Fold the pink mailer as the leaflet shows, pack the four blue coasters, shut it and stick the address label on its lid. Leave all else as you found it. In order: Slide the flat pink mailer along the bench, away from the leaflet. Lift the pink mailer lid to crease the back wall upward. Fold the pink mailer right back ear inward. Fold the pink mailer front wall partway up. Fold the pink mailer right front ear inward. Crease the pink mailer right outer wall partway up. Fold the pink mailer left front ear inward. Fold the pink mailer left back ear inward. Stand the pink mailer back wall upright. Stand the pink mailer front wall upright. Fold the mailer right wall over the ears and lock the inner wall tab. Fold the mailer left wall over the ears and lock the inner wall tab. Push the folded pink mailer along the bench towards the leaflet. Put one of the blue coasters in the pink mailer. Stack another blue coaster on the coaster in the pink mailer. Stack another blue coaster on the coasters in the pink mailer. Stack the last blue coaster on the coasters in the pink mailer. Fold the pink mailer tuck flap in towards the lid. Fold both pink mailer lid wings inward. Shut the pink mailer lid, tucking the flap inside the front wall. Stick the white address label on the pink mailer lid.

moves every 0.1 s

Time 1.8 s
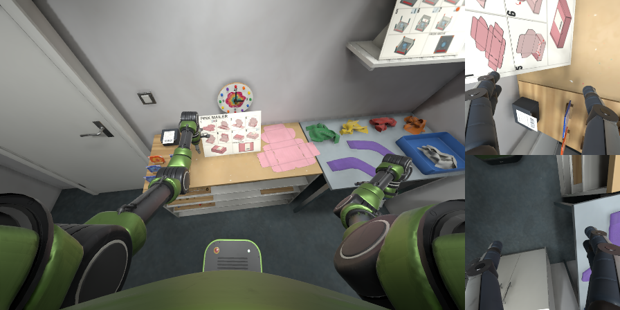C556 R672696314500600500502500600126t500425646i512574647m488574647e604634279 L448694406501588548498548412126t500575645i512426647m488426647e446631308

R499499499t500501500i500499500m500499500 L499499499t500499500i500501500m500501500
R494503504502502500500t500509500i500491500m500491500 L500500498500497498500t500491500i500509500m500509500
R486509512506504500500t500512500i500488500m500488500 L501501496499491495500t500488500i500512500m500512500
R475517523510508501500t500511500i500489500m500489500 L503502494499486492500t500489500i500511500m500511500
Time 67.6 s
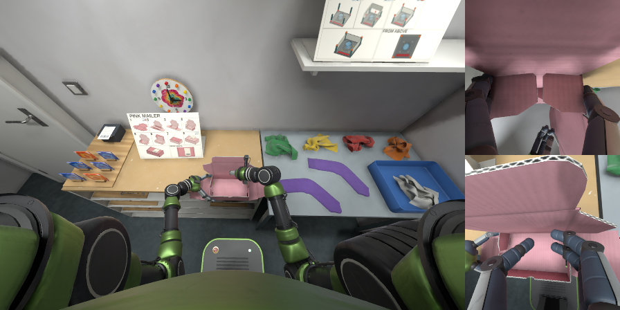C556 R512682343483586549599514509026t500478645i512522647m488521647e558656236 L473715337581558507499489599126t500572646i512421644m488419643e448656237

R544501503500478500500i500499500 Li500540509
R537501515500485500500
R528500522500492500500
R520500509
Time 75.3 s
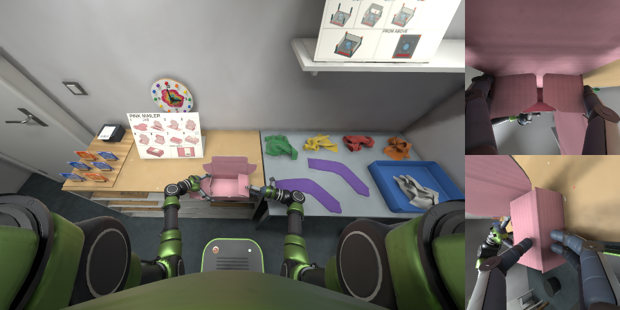C556 R526705330425555537558581498028t500475646i512521647m488521647e553656234 L472715337581558507500489599126t500572646i512421644m488419643e448656237

Rt500501500 Lt500501500i500489494m500491495
Rt500502500 Lt500501500i500484491m500486492
Rt500503500 Lt500499500m500485490
Li500490493m500492494
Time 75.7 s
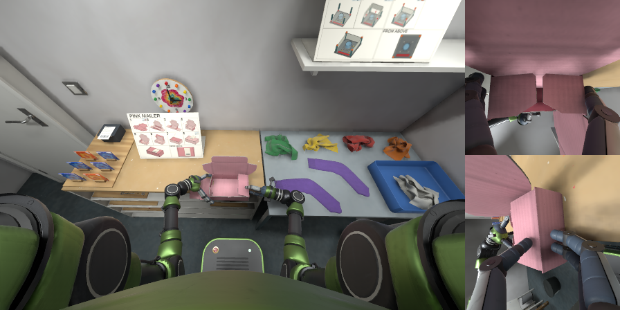C556 R525706329425555536558581498028t500475646i512521647m488521646e553656234 L472715337581558507499490599126t500574645i512407636m488406635e448656237

Rt500504499 Li500501501m500502502
Rt500504499m500501500 Li500505503m500507505
Rt500505499 Li500506504
Rt500505499 Li500505503m500505503
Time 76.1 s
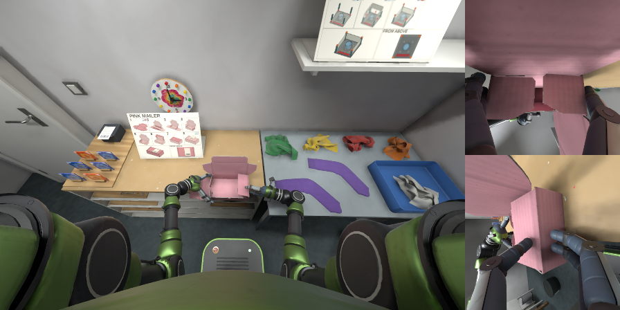C556 R525706330425555536558581498028t500476646i512521647m488521646e553656234 L473715337581558506500490599126t500574645i512411638m488410638e448656237

Rt500505499 Lm500506503
Rt500506499m500500501 Lm500508504
Rt500506498 Lm500509504
Lm500508504
Rt500506498
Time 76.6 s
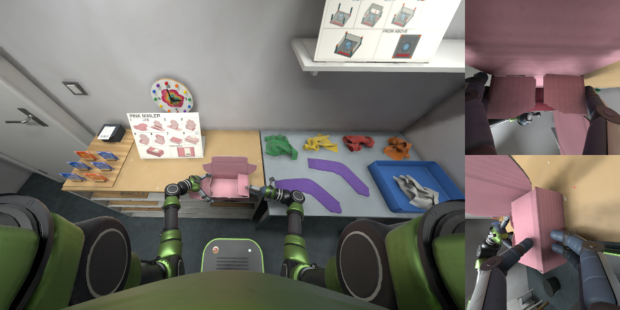C556 R525706330425555536558581498027t500477646i512521647m488522647e553656234 L472715337581558506500490599126t500574645i512412639m488415641e448656237

Rm500499500 Lm500503503
R499503499500500496500
R497505499500500490500t500506499
R494506499500500483500m500499500
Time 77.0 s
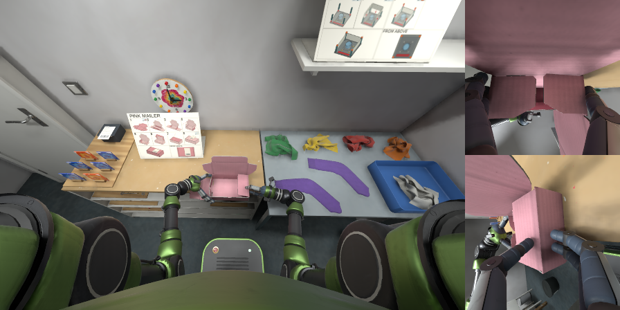C556 R525706330427558536561579498026t500478645i512521647m488521647e553656233 L472715337581558506500490600126t500574645i512412639m488413640e448656237

R493506499499500479500
R492507499499500477500m500499500
R492508499499500476500
R492509499499500476500t500503500
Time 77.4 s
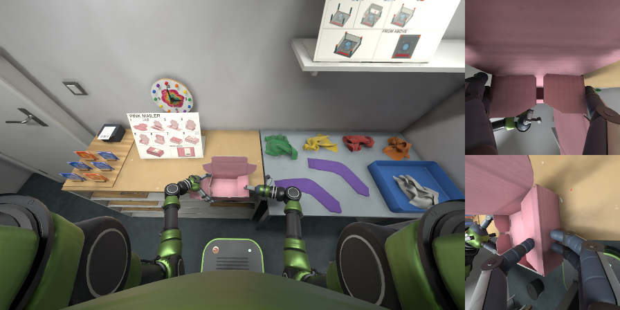C556 R524706330440571536576565498024t500480645i512521647m488521647e553655228 L472715337581558506500490600126t500574645i512412639m488414641e448656238

R493509499499500476500t500503500m500498500
R495508499499501476500
R496507499499501476500
R496506499500500476500t500503500
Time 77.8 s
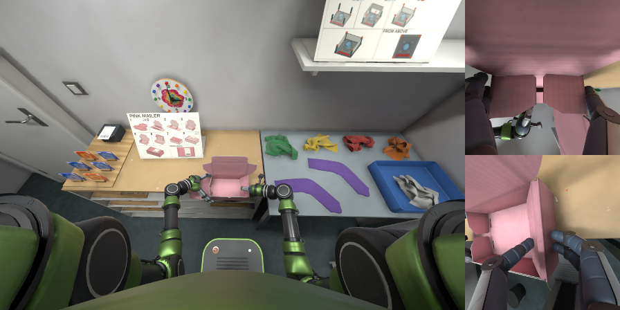C556 R522709330464587535592539497025t500479645i512521647m488523647e556654225 L472715337581558506500490600126t500574645i512412639m488414641e448656237

R496506500500500476500m500496500
R496507500500500477500t500502500
R497507500500500477500t500501499
R497510500500500478500m500495499
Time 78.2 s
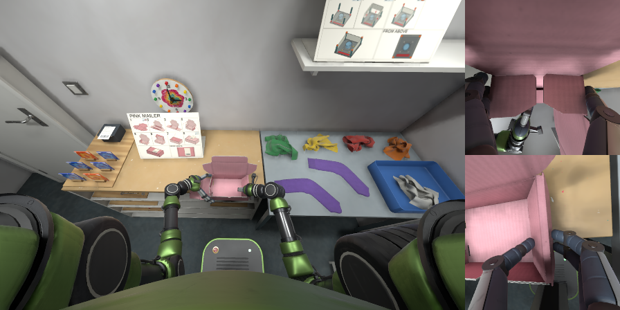C556 R521711330485593534599517497025t500480646i512522647m488523647e559654225 L473715337581558506500490600126t500574645i512412639m488414641e448656237

R499515500500500480500
R500516500500501484500t500501500
Rt500500501m500495498
Rt500499500i500498499
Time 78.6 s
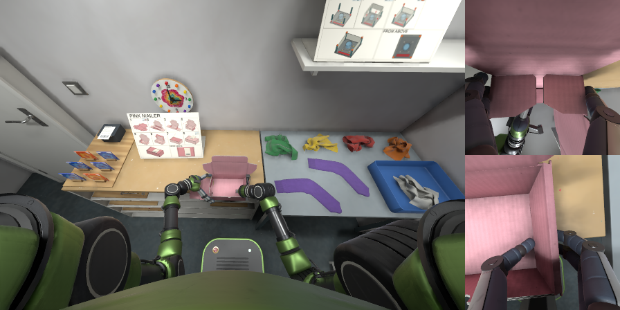C556 R521715330506594534600494497025t500480645i512522647m488521647e561655228 L473715337581558506500490600126t500574645i512412639m488414641e448656237

R501502499500500499500t500499500
Ri500497499
Rt500499501
Rt500502500i500496499m500495499
R502502499t500510497i500490497m500490497
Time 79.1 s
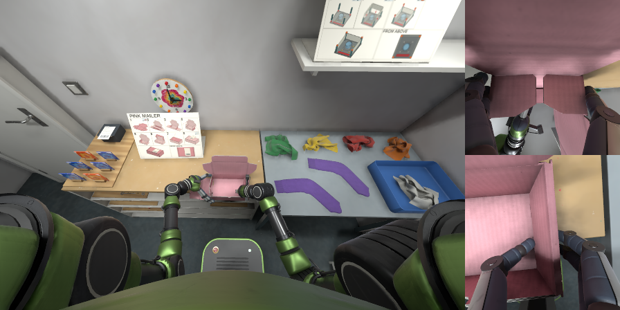C556 R521716330507594534600494497025t500480645i512522647m488521647e561655228 L472715337581558506500490600126t500574645i512412639m488414641e448656237

R503502499t500519492i500484494m500484494
Rt500520491i500482494m500481493
R503500499t500515493i500482494m500481493
Rt500507498i500484495m500483494
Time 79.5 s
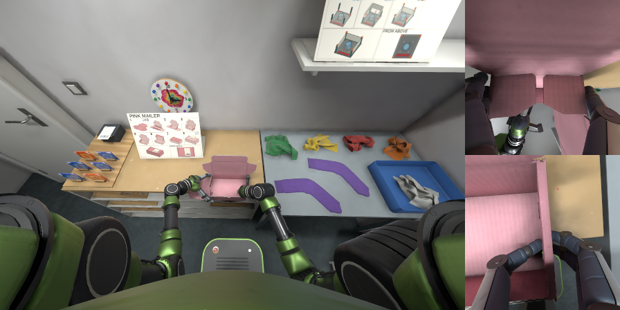C556 R521716329507594534600493497004t500493639i512515644m488514644e561655228 L472715337581558506500490600126t500574645i512412639m488414641e448656237

R502499500
R502499500t500508497
R502500500
R502500500t500511496i500485494m500484494
hold
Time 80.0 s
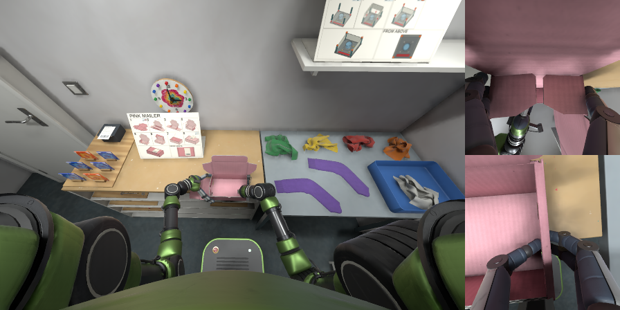C556 R522716330507594534600493497003t500492641i512513645m488512645e561655228 L472715337581558506500490600126t500574645i512412639m488414641e448656237

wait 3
Rt500506498i500493497m500492497
Rt500500499i500499500m500499500
Rt500499500i500501500m500501500
Rt500497500i500503500m500503500
Rt500496501i500504500m500503500
Rm500503500
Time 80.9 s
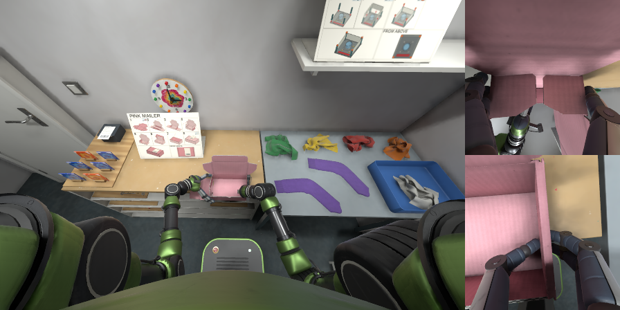C556 R522716330507594534600493497011t500488642i512516645m488515646e561655228 L473715337581558506500490600126t500574645i512412639m488414641e448656237

Rt500498500
hold
hold
hold
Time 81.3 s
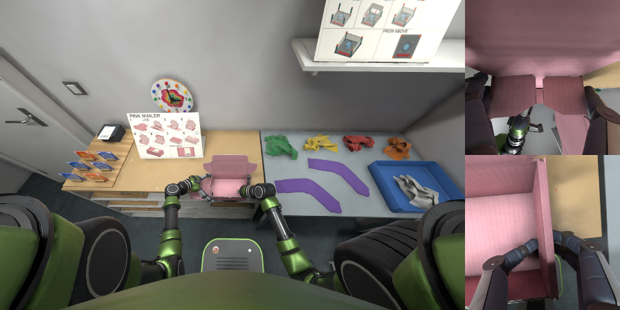C556 R522716330507594534600493497015t500485642i512518646m488517646e561655228 L473715337581558506500490600126t500574645i512412639m488414641e448656237

R501494500
R502484502
R503470504 Lm500498498
R504456506m500499499 Lm500495496
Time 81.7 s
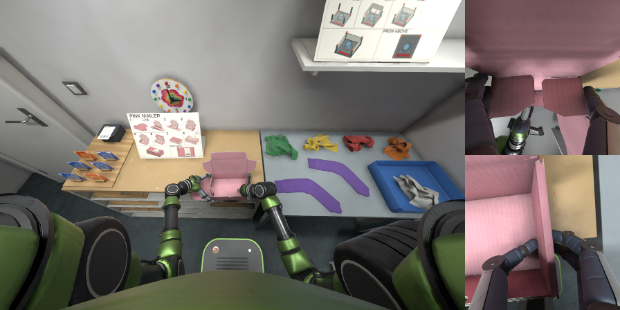C556 R523712330507594534600493497017t500485642i512519646m488519646e561655228 L473715337581558506500490600126t500574645i512412639m488414641e448656237

R508453507500500502500t500502499i500499499 Lm500494495
R516461509500500506500m500497499 Lm500495496
R518475508500500507500m500497499 Lm500500499
R514488506t500503499m500496499 Lm500503502
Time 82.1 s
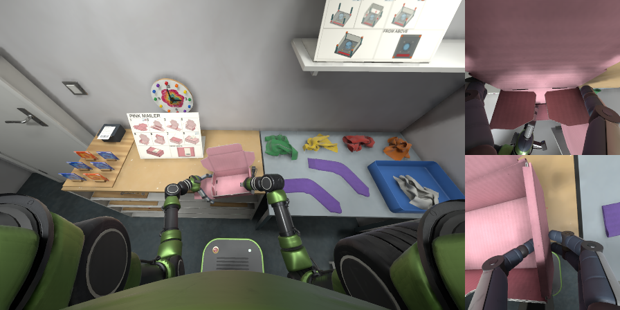C556 R527699333503594534600498497016t500485642i512518645m488519646e559655229 L473715337581558506500490600126t500572646i512412639m488409637e448656237

Lm500504503
Rt500503499
Rt500503499m500496499
hold
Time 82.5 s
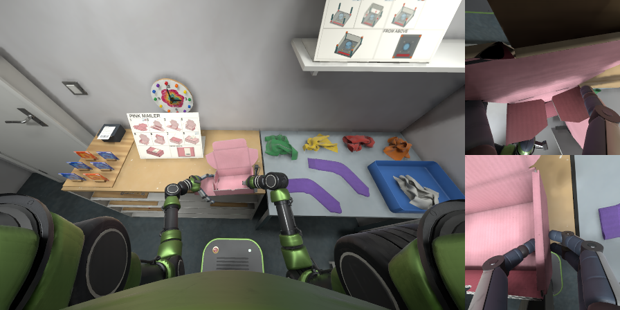C556 R528698334501594534600500497015t500485642i512518645m488518646e558655230 L473715337581558506500490600126t500571646i512412639m488412639e448656237

Rt500494503i500500502m500500501 Lt500497499i500518507m500518507
Ri500499502m500502501 Lt500489499i500526507m500526507
Rt500494503 Lt500489500m500524506
Rt500499501i500501500m500499500 Lt500488500i500502502m500517502
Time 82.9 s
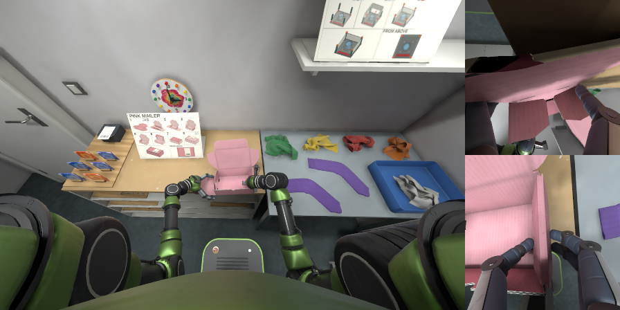C556 R528698334501594534600500497024t500478646i512519647m488521647e558655230 L473715337581558506500490600108t500561646i512436646m488437646e448656237

Rt500509497i500495498m500492498 Lt500488500m500513500
Rt500518493i500489496m500487496 Lt500488500m500512500
Rt500522490i500484494m500483494 Lt500488500m500512500
Rt500518492 Lt500488500m500513500
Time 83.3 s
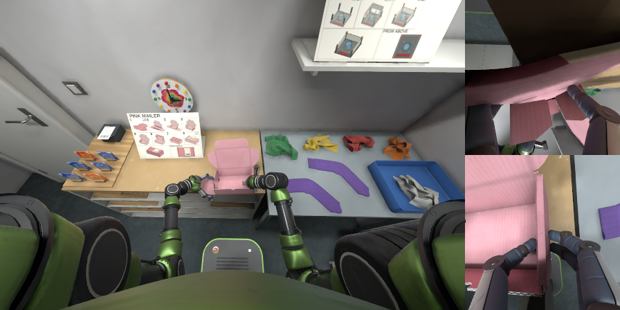C556 R528698334501594534600500497015t500484644i512516646m488517646e558655230 L473715337581558506500490600094t500549646i512428647m488449646e448656237

Rt500517493i500485495m500485495 Lt500488500m500500501
Ri500486495 Lt500488500m500498500
Lt500488500m500497500
Lt500488500
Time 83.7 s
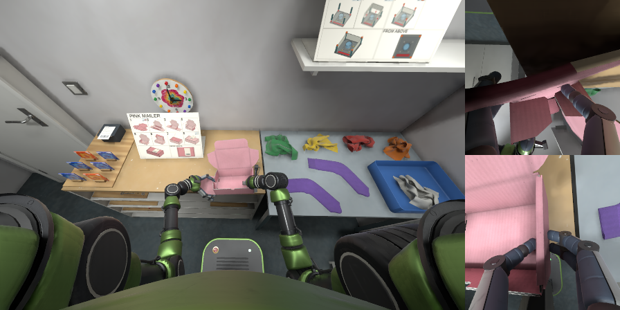C556 R528698334501594534600500497013t500484644i512515646m488515646e558655230 L473715337581558506500490599082t500538646i512428647m488449646e448656237

Lt500488500
Lt500487499
Lt500487499
Lt500486499
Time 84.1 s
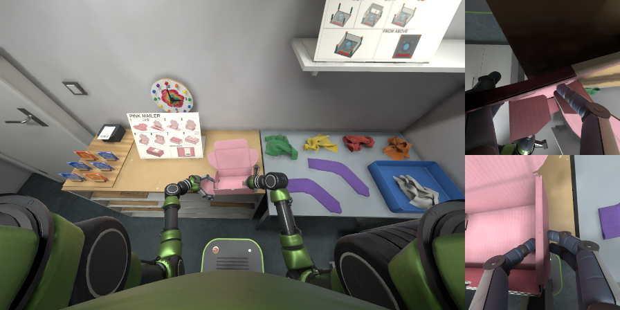C556 R528698334501594534600500497013t500484644i512514646m488515645e558655230 L473715337581558507500489599076t500531646i512428647m488448646e448656237

Lt500486499
R500499499 Lt500485499
Lt500484498
Lt500483498m500501500
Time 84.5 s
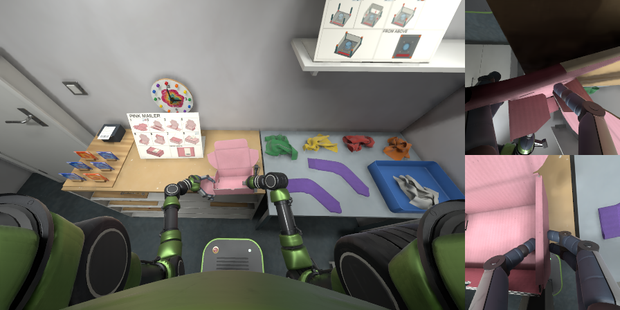C556 R528698334501594534600500497013t500484644i512514646m488515645e558655230 L472714338581558508499488599072t500526648i512427647m488446646e448656237

Lt500491497i500504502m500505501
Lt500484493i500512503m500513501
Lt500476489i500519505m500520500
Lt500474489i500519504m500520500
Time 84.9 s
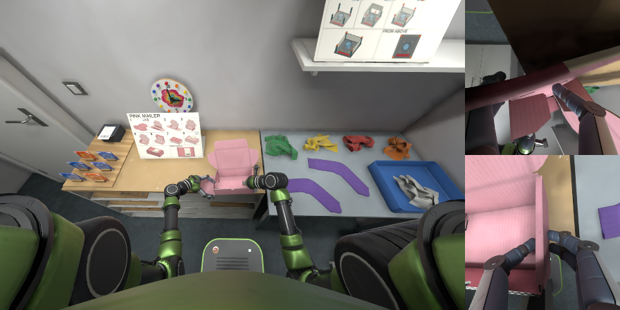C556 R528698334501594534600500497013t500484644i512514646m488515645e558655230 L472714337581558508499487599062t500523645i512437649m488450646e448656237

L500502497
L496496496
R500501499501500501500 L491485494t500480492
R500509497505500500500t500518492m500488496 L488468493t500481493i500507501m500516500
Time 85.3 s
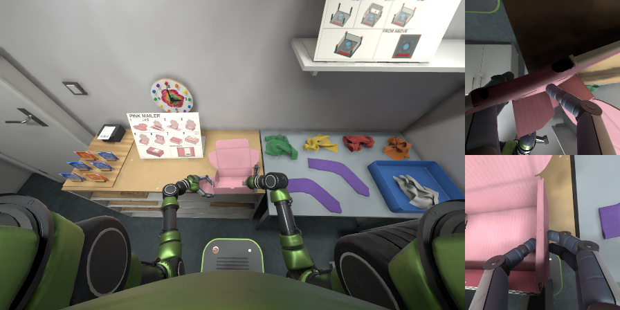C556 R528698334501594534600500497013t500484644i512514646m488514645e558655230 L471711336581558508500488599041t500511641i512447651m488458647e448656236

R500518494510500499500 L488454492497501501500t500484495i500506500m500515499
R501526490514500497500 L494451493499505503500i500506499m500512498
R501529489516499496500 L502457493501510505500t500492498i500506498m500513498
R502529490514499496500t500517492i500486494m500492497 L509468495503515507500t500492498i500506498m500515497
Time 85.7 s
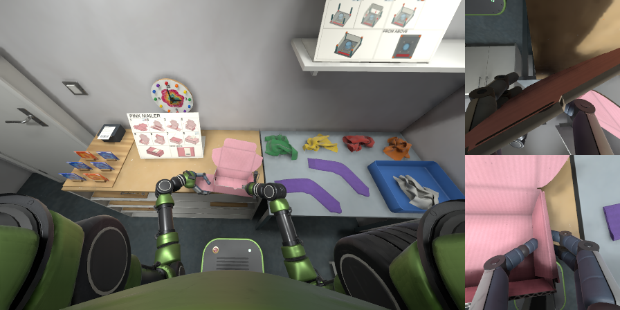C556 R528705332502588547600499496011t500486643i512516646m488512645e560654222 L469697335578562505505486599029t500503639i512454650m488460648e450655233

R503531493510499496500i500486494m500489495 L513476495503519508500i500503499m500516497
R502533496 L515481496501521509500t500489496i500504499m500518495
R501533498t500513495 L515483497499522510500t500486495i500505499m500518495
R502530500 L516484498498523510500
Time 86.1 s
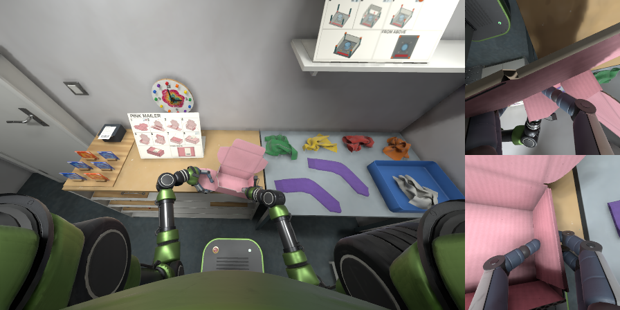C556 R528710332502585552600500496011t500488640i512519646m488513645e562653219 L474690334570572498527476593032t500507642i512454648m488462648e449656235

L517485499497523510500
L518485500497523510500
L519486501497523511500
L520486502498523511500
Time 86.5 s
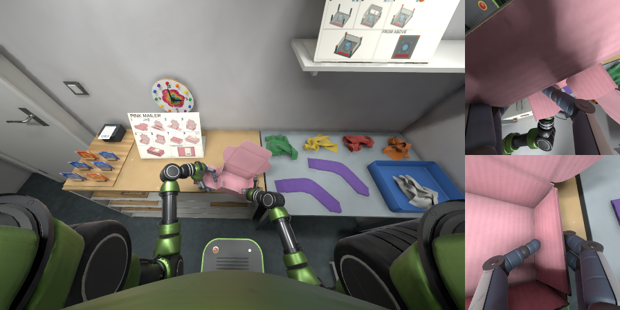C556 R528711332502585553600500496012t500488640i512522647m488514645e562652218 L478685333558581488551476583031t500506642i512451647m488465648e447656240

L521487502499523511500t500484492m500512496
L521487503500523511500
L521487503500523511500
L521487504501523511500t500487494
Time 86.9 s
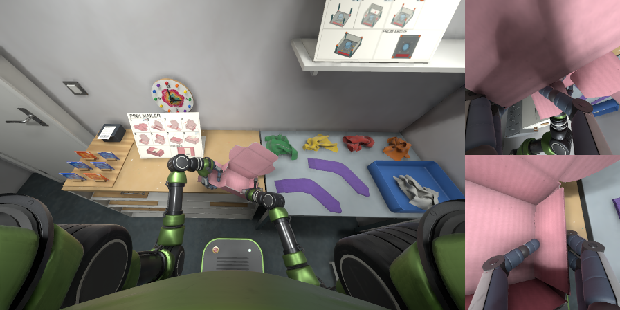C556 R529713331502585553600500496015t500487641i512524648m488514646e562652218 L483682332544588482569480570027t500502641i512451646m488466647e446656247

L522487504502522511500t500490495i500513502m500512497
L521488505504522511500t500492499i500512500m500511498
Rm500490496 L521489505506521511500t500493499i500512499m500509498
L521491505507521511500t500493499i500511498m500508498
